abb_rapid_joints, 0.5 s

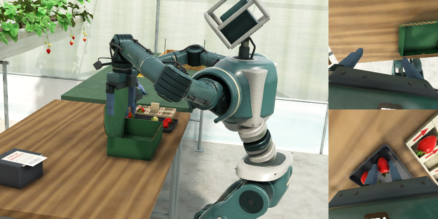R joints 97 16 -110 67 -77 76 61, 564 -94 23, 0 0 -100, -24 -97 0, 32. L joints 15 107 8 122 116 -100 33, 302 379 216, 0 0 -100, 0 -100 0, 110. Torso joints 314. Base. Camera -493 1601 643, 44 -85 -28, -88 -48 5
T_ROB_R: MoveAbsJ [96.6,16.2,-109.6,66.6,-76.9,76.4,61.3], vmax, fine, tool0;
T_ROB_R: g_MoveTo 31.9;
T_ROB_L: MoveAbsJ [14.8,106.9,7.8,121.8,116.4,-100.0,33.1], vmax, fine, tool0;
T_ROB_L: g_MoveTo 110.0;
Set_torso [313.9];
Set_base [0.0,0.0,0.0];

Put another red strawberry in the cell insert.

T_ROB_R: MoveAbsJ [102.4,24.6,-109.7,75.7,-75.2,78.8,79.3], vmax, fine, tool0;
T_ROB_R: g_MoveTo 31.4;
T_ROB_L: MoveAbsJ [14.5,107.1,8.0,121.8,116.5,-99.9,33.1], vmax, fine, tool0;
